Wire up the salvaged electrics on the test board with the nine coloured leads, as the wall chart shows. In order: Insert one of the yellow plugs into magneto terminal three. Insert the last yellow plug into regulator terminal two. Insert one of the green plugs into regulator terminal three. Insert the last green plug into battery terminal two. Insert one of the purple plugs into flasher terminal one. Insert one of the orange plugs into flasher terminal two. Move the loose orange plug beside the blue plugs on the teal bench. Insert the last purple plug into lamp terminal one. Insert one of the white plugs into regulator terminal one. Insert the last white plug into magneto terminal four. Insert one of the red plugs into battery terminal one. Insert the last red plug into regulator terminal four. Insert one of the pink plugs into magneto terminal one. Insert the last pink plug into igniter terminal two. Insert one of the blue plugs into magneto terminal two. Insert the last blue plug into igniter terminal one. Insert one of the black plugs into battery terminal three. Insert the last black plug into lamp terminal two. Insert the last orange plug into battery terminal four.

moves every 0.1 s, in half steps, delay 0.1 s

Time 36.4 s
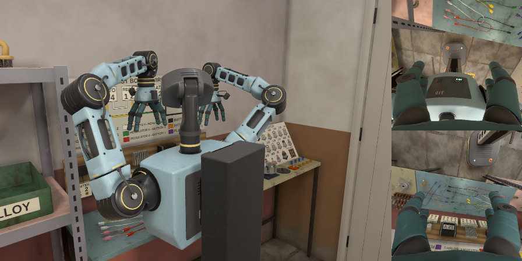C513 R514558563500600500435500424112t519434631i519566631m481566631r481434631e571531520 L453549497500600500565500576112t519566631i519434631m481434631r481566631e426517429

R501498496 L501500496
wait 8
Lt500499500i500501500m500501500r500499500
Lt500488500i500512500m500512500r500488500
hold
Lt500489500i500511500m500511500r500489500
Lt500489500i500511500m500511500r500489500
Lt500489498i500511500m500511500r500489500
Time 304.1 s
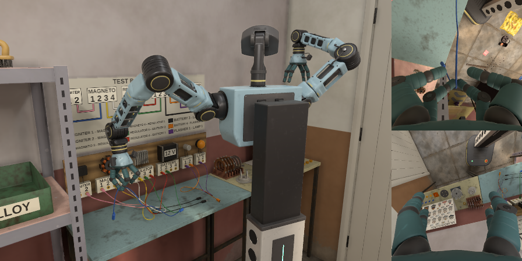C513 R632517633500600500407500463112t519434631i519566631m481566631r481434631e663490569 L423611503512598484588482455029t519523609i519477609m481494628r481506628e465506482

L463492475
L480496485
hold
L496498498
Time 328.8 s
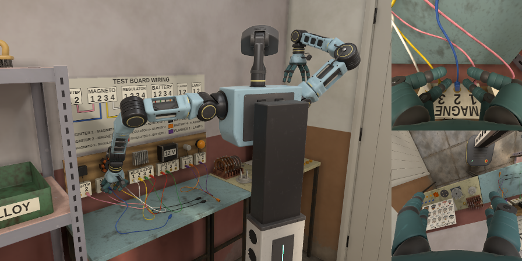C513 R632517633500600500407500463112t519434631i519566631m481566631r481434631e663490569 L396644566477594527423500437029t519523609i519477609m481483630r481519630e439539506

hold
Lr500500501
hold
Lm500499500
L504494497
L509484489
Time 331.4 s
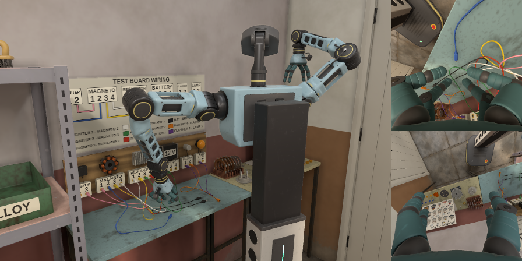C513 R632517633500600500407500463112t519434631i519566631m481566631r481434631e663490569 L462652547512593534405500532029t519523609i519477609m481482631r481518631e445533494

L502544500
hold
L502510498498500500500
hold
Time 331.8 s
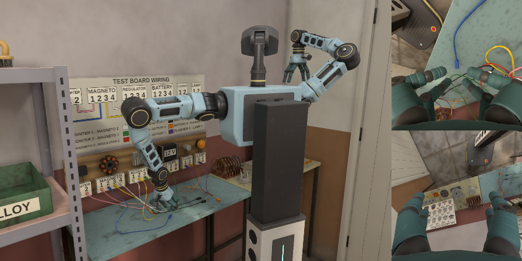C513 R632517633500600500407500463112t519434631i519566631m481566631r481434631e663490569 L463658547512593533406500534029t519523609i519477609m481482631r481518631e444538496

hold
hold
L500500500
hold
hold
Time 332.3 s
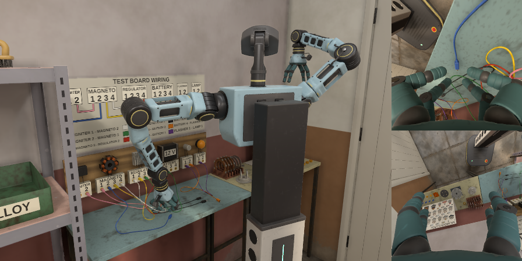C513 R632517633500600500407500463112t519434631i519566631m481566631r481434631e663490569 L463658547512594533406501534029t519523609i519477609m481482631r481518631e443538497

L502504500
L502510500500498500500
L502522498500494500500
L502532498502490500500
L504540499502488500500
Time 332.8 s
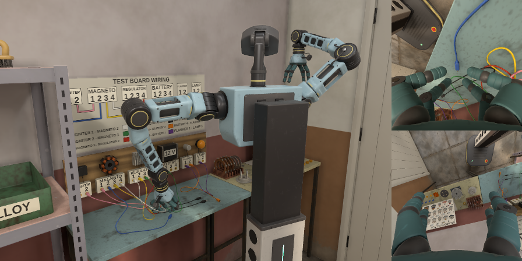C513 R632517633500600500407500463112t519434631i519566631m481566631r481434631e663490569 L463660547512594533406501533029t519523609i519477609m481482631r481518631e443540497

L504544499500490502500
L502542498500492502500
L502538500
L504530501
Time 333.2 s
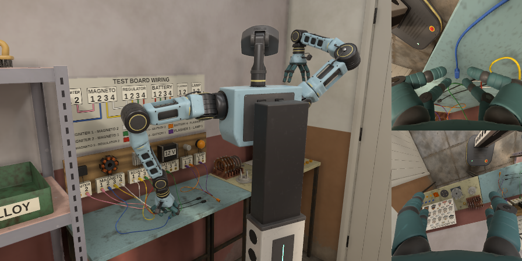C513 R632517633500600500407500463112t519434631i519566631m481566631r481434631e663490569 L463667546509594534404500527029t519523609i519477609m481482631r481518631e440545505

L504520501
L502512500
hold
hold
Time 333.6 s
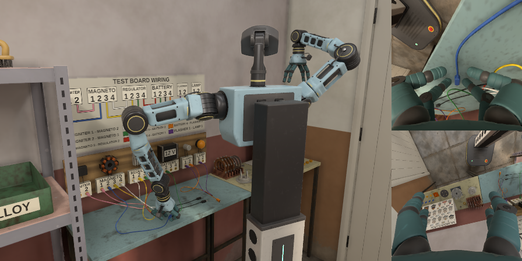C513 R632517633500600500407500463112t519434631i519566631m481566631r481434631e663490569 L463670547509594534404500526029t519523609i519477609m481482631r481518631e439547509

hold
L500500498
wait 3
Lm500510500r500490500
hold
Lr500491500
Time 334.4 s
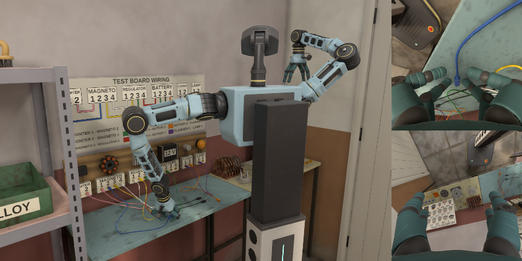C513 R632517633500600500407500463112t519434631i519566631m481566631r481434631e663490569 L463670547509594534404500526029t519523609i519477609m481486631r481515631e439547509

Lm500506499r500494499
Lm500509498r500490498
Lm500512497r500487497
Lm500515495r500486496
Lm500517493r500484494
Lm500518492r500482492
hold
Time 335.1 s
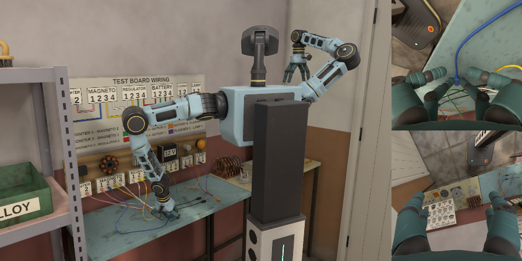C513 R632517633500600500407500463112t519434631i519566631m481566631r481434631e663490569 L463670547509593534404500526029t519523609i519477609m481489633r481511633e439547509

hold
L500488500
L498472498
Re500500500 L484448486500496498500e521458430
L467432472500492498500
L438426448500486500500
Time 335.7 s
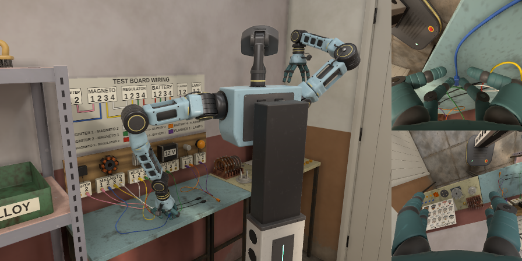C513 R632517633500600500407500463112t519434631i519566631m481566631r481434631e663490569 L462666546509594534403500525029t519523609i519477609m481489633r481511633e442542501

L414428433502480500500
L397440422502474500500
L392450418500468500500
L390458413500464500500
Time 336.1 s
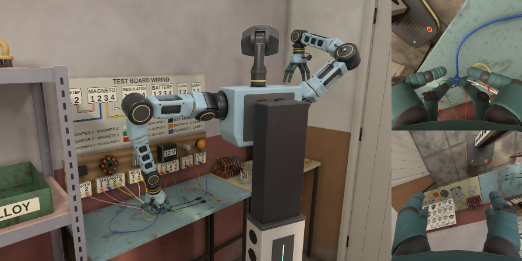C513 R632517633500600500407500463112t519434631i519566631m481566631r481434631e663490569 L450655535506593535401501514029t519523609i519477609m481489633r481511633e447530491

L392462412500462502500
L394464412500460502500
L394466414500458500500
L391466420500456500500
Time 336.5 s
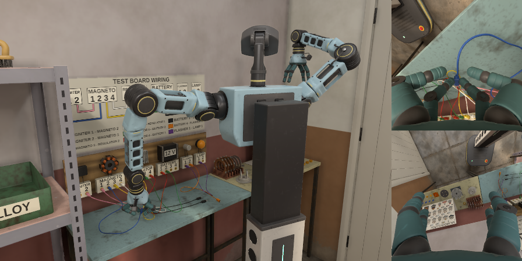C513 R632517633500600500407500463112t519434631i519566631m481566631r481434631e663490569 L432649522498594535400500494029t519523609i519477609m481489633r481511633e452525487

L388466429500456500500e497484510
L382466449498456502500e485490522
L374468474498458502500
L372472510500458502500
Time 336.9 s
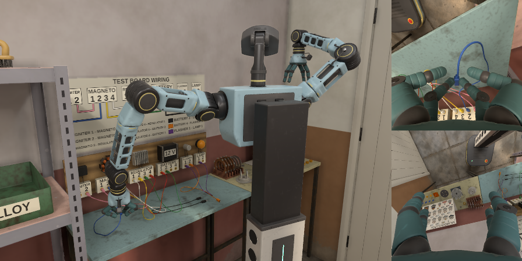C513 R632517633500600500407500463112t519434631i519566631m481566631r481434631e663490569 L414644511490594534405501470029t519523609i519477609m481489633r481511633e450523489

L376478541500460500500
L382484570500462500500
L390490591500466500500
L396498602500470502500
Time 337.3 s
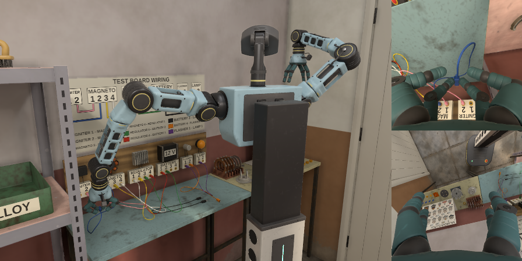C513 R632517633500600500407500463112t519434631i519566631m481566631r481434631e663490569 L394641517484594530413501450029t519523609i519477609m481489633r481511633e444526498

L402504604500474502500
L415512596500480502500
L427516583
L448516562
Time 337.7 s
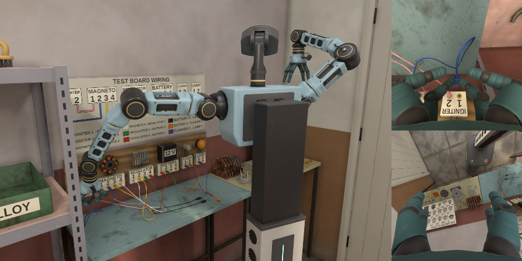C513 R632517633500600500407500463112t519434631i519566631m481566631r481434631e663490569 L378642533481594528420501440029t519523609i519477609m481489633r481511633e440535505

L465514540501496504500
L481508522
L491504511
hold
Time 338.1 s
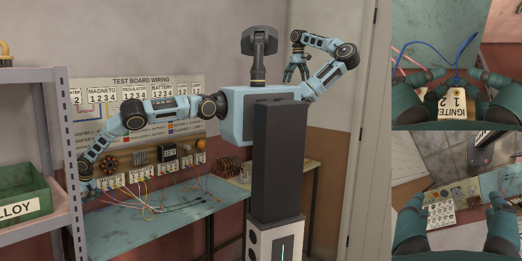C513 R631517633500600500407500463112t519434631i519566631m481566631r481434631e663490569 L372644539479594527422501438029t519523609i519477609m481489633r481511633e439542507

hold
hold
hold
L500496502
L499494506
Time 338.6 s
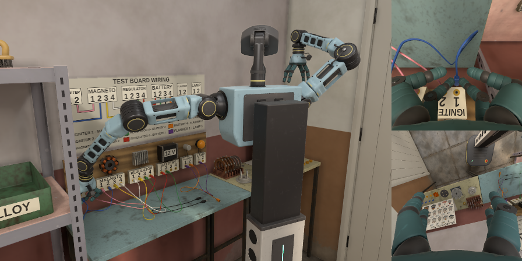C513 R631517633500600500407500463112t519434631i519566631m481566631r481434631e663490569 L372644540478594528422500438029t519523609i519477609m481489633r481511633e439543507

L497490510498500500500
L494490513
L492490515
L490490515
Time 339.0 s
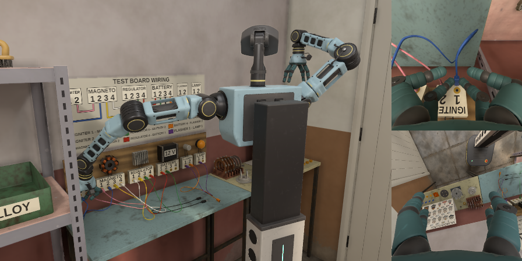C513 R632517633500600500407500463112t519434631i519566631m481566631r481434631e663490569 L371643542479594527422500438029t519523609i519477609m481489633r481511633e439544507

L490492515
L490496515
L490498515
L490500513
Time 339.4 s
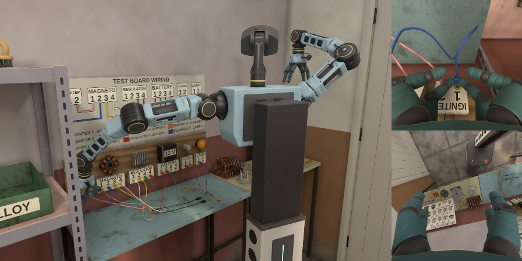C513 R632517633500600500407500463112t519434631i519566631m481566631r481434631e663490569 L369642544479594527422500438029t519523609i519477609m481489633r481511633e439546508

L488500513
L490502513
L490502515
L490504517
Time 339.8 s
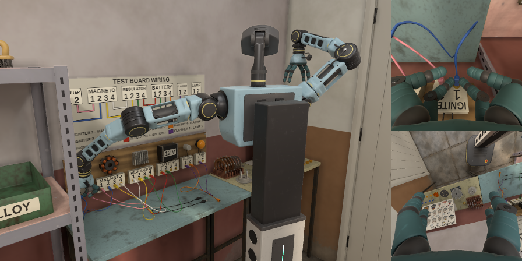C513 R632517632500600500407500463112t519434631i519566631m481566631r481434631e663490569 L367642545479594527422500438029t519523609i519477609m481489633r481511633e439549509

L488502517
L490502517
L492502513
L495502511
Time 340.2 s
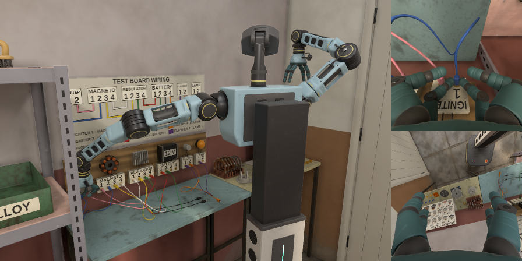C513 R632517632500600500407500463112t519434631i519566631m481566631r481434631e663490569 L366643547479594527422500438029t519523609i519477609m481489633r481511633e440552511

hold
L497502506
L499500504
hold
hold
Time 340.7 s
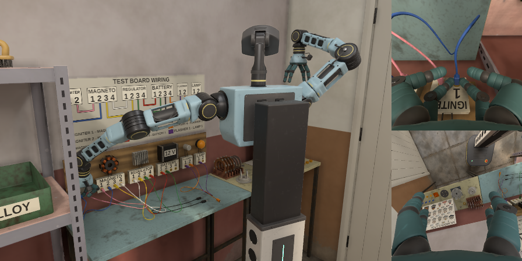C513 R632517632500600500407500463112t519434631i519566631m481566631r481434631e663490569 L366643547479594527422500438029t519523609i519477609m481489633r481511633e440552511

L501500504
hold
hold
L499500504
hold
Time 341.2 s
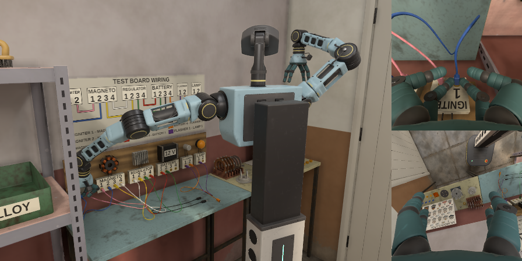C513 R632517633500600500407500463112t519434631i519566631m481566631r481434631e663490569 L366643547479594527422500438029t519523609i519477609m481489633r481511633e439552511

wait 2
Lm500490500r500510500
hold
Lm500491499r500509499
L502500500m500493499r500506499
Lm500493500r500500499
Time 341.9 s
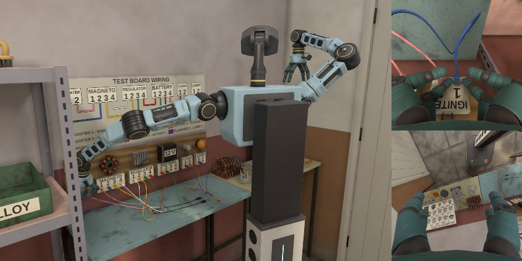C513 R631517633500600500407500463112t519434631i519566631m481566631r481434631e663490569 L365643548479594527422500438029t519523609i519477609m481484632r481519633e439552511

Lm500493502r500498500
Lm500494503r500497501
Lm500498503
Lm500501502
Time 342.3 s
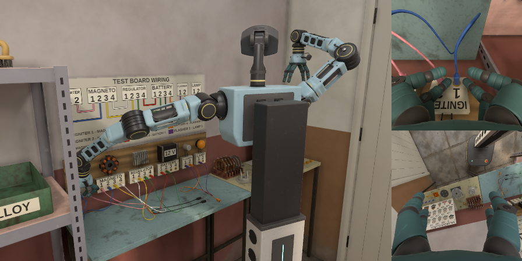C513 R631517633500600500407500463112t519434631i519566631m481566631r481434631e663490569 L365643548479594527422500438029t519523609i519477609m481482631r481519632e439552511

Lm500501502r500499500
Lm500500502
Lm500499502
Lm500497500
Lm500495499
